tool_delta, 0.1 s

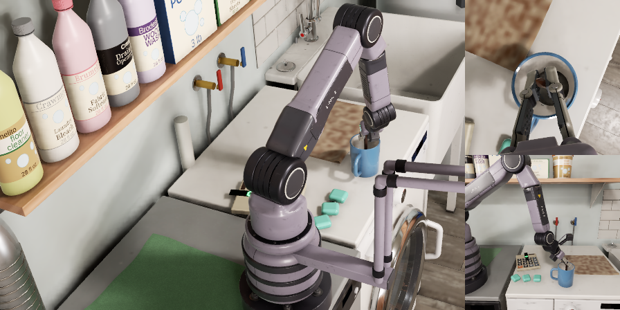R 236 1072 1527, -6 76 64, 99 0 10, 7. Camera 1182, -6 58 81, 99 11 0

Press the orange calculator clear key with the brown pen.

R501500499500500500517
